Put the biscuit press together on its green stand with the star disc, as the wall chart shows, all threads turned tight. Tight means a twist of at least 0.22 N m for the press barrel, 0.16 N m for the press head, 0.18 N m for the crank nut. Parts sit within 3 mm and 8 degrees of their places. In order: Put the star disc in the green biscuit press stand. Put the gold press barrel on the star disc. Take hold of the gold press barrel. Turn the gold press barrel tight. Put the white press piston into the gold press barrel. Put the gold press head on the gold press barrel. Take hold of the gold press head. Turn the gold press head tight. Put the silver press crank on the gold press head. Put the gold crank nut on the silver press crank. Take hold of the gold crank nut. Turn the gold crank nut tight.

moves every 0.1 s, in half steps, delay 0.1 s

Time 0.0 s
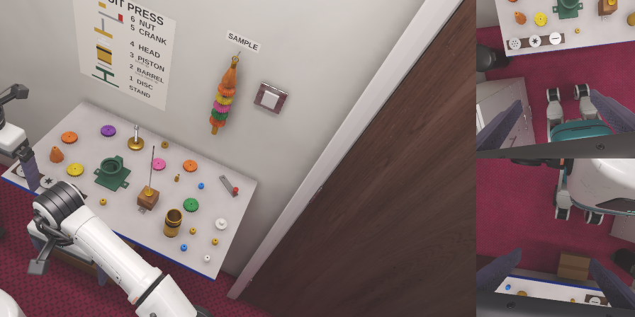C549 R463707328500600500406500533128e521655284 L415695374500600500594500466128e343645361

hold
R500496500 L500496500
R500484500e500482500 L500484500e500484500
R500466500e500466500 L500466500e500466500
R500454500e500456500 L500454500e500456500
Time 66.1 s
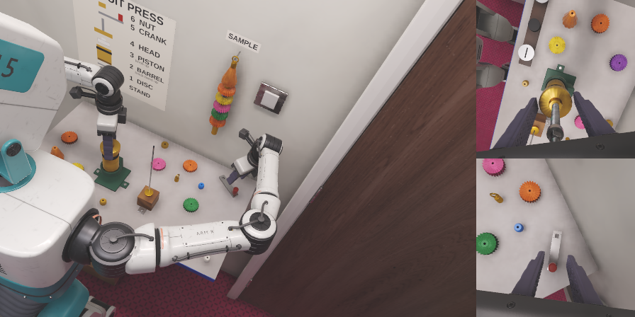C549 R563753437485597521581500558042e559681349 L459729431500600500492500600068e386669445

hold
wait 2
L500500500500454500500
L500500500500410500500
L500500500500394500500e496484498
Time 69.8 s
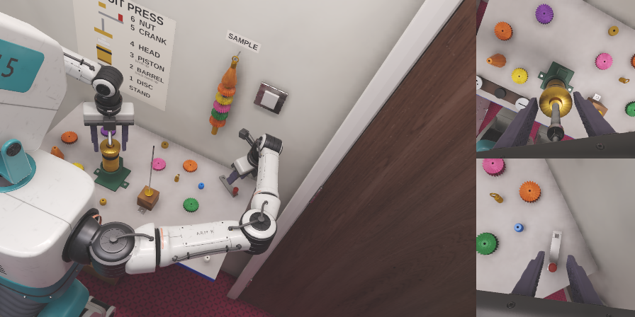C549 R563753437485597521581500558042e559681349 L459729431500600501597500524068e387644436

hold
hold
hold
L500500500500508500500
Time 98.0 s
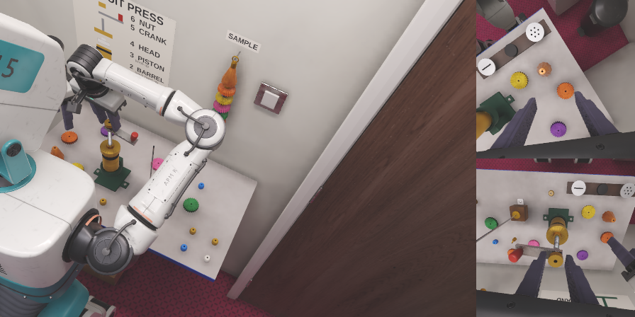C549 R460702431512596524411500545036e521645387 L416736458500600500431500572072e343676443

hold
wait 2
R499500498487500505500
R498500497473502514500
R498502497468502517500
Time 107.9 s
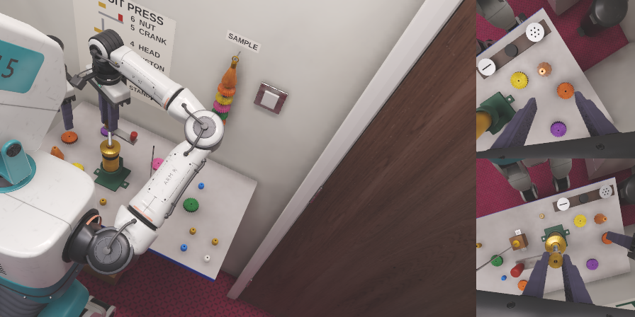C549 R459702430500600500437500578025e520647388 L416736458500600500431500572072e343676443

R500500500500604500500
R500500500500604500500
R500500500500604500500
R500500500500604500500e488472484
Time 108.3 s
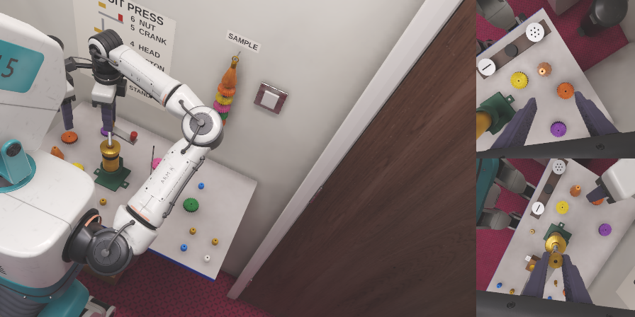C549 R459702430500600500501500600025e519642386 L416736458500600500431500572072e343676443

R500500500500604500500
R500500500500604500500
R500500500500604500500
R500500500500604500500e485470483
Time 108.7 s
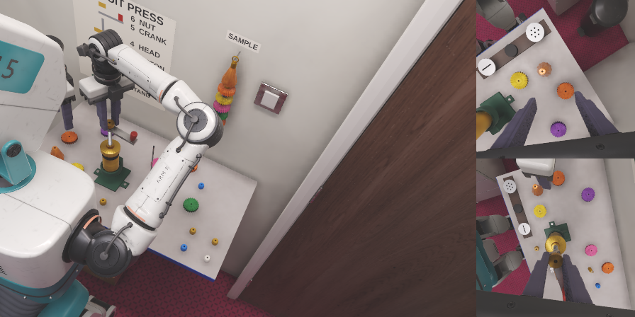C549 R459702430500600500578500563025e517637383 L416736458500600500431500572072e343676443

R500500500500602500500
R500500500500602500500
R500500500500604500500
R500500500500604500500e478468478
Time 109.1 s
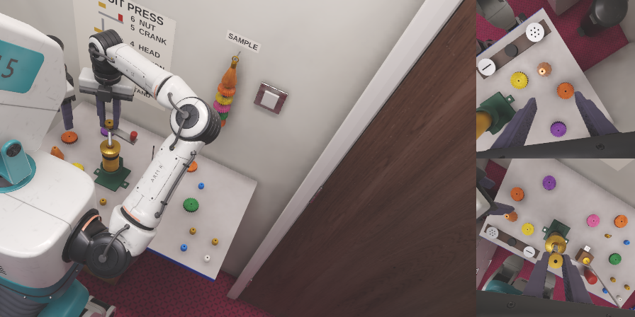C549 R459702430500600499600500500025e514631379 L416736458500600500431500572072e343676443

R500500500500604500500
R500500500500604500500
R500500500500604500500
R500500500500604500500
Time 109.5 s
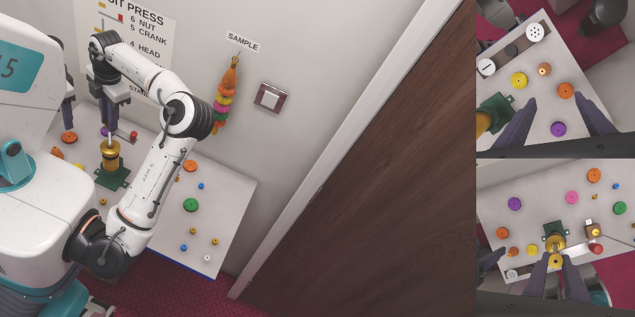C549 R459703430500600499563500422025e508624375 L416736458500600500431500572072e343676443

R500500500502604499500e464472475
R500500500502604499500e474480483
R500500500500602500500
R500500500500596500511
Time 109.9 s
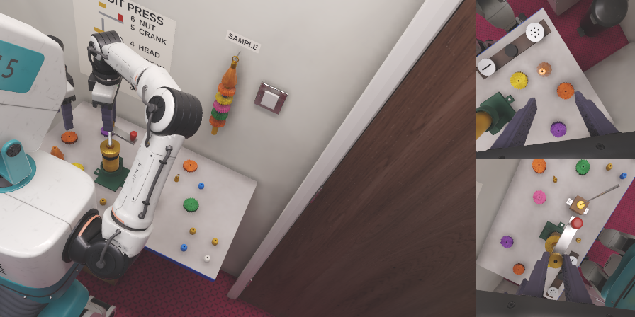C549 R459703430500600500489500401025e502619371 L416736458500600500431500572072e343676443

R500500500502560499500
R500498500502522499500
R500498500500504500500
hold
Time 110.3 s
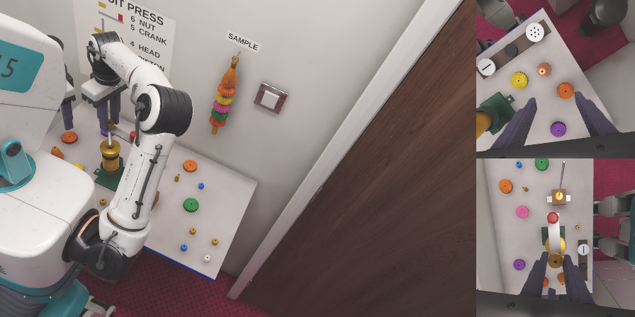C549 R459703430500600500446500416036e498617368 L416736458500600500431500572072e343676443

hold
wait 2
R500500500500456500500
R500500500500412500500
R500502500500398500500
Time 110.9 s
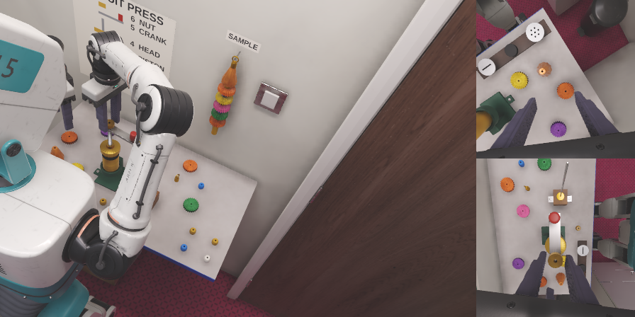C549 R459702430500600500457500410036e499617369 L416736458500600500431500572072e343676443

R500502500500398500500
R500500500500396500500
R500500500500396500500
R500500500500396500500
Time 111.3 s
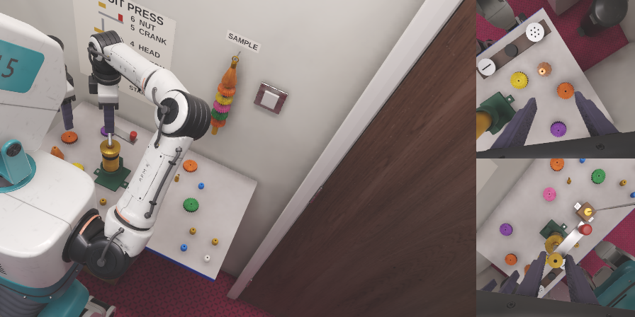C549 R459702430500600500533500406036e508623374 L416736458500600500431500572072e343676443

R500500500500396500500
R500500500500398500500e519526517
R500500500500398500500
R500500500500396500500
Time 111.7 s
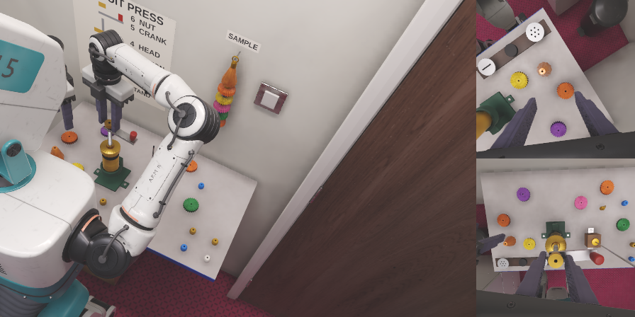C549 R459702430500600500585500448036e513630378 L416736458500600500431500572072e343676443

R500502500500396500500
R500502500500396500500
R500500500500396500500e510522513
R500500500500398500500
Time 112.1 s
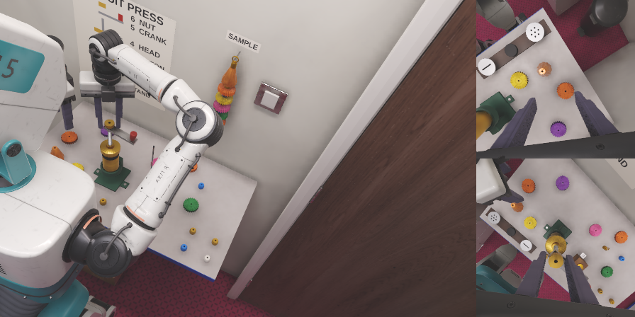C549 R459703430500600500594500533036e517636383 L416736458500600500431500572072e343676443

R500500500500398500500
R500502500500396500500
R500500500500396500500
R500500500500396500500e504520511
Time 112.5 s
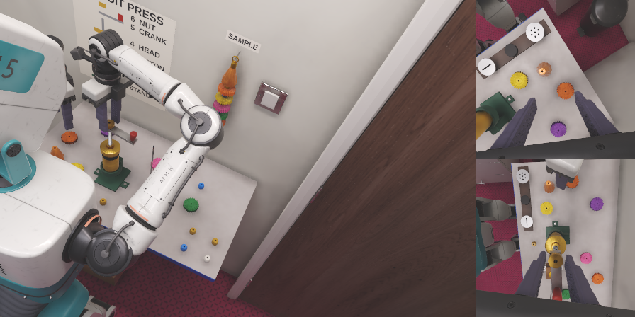C549 R459702430500600500552500585036e519642386 L416736458500600500431500572072e343676443

R500500500500396500500
R500500500500396500500
R500500500500396500500
R500500500500396500500
